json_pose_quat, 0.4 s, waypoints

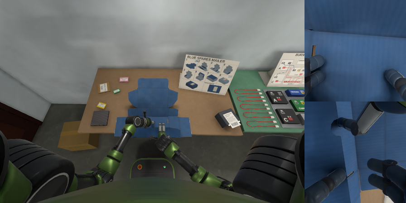R 379 -66 898, 83 -2 -55, 55 -1 83, 29, tips 0 -21 145, 12 24 146, -12 24 146. L 440 51 842, 34 3 -94, -1 -100 -4, 82, tips 0 50 145, 12 -49 147, -12 -49 146. Base. Head 0 60. Camera 93 -1 1771, 50 0 -87, 0 -100 0
{"right": {"position": [0.379, -0.066, 0.898], "rotation": [0.338, 0.629, 0.617, 0.331], "gripper": 0.029, "thumb": [0.000, -0.021, 0.145], "index": [0.012, 0.024, 0.146], "middle": [-0.012, 0.024, 0.146]}, "left": {"position": [0.440, 0.051, 0.842], "rotation": [0.019, -0.985, 0.010, -0.173], "gripper": 0.082, "thumb": [0.000, 0.050, 0.145], "index": [0.012, -0.049, 0.147], "middle": [-0.012, -0.049, 0.146]}, "base": [0.000, 0.000, 0.000], "head": [-0.001, 1.049]}

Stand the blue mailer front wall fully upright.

{"right": {"position": [0.380, -0.067, 0.894], "rotation": [0.336, 0.631, 0.618, 0.329], "gripper": 0.049, "thumb": [0.000, -0.041, 0.147], "index": [0.012, 0.025, 0.147], "middle": [-0.012, 0.025, 0.146]}, "left": {"position": [0.439, 0.053, 0.830], "rotation": [0.022, -0.985, 0.016, -0.170], "gripper": 0.083, "thumb": [0.000, 0.052, 0.146], "middle": [-0.012, -0.048, 0.148]}}
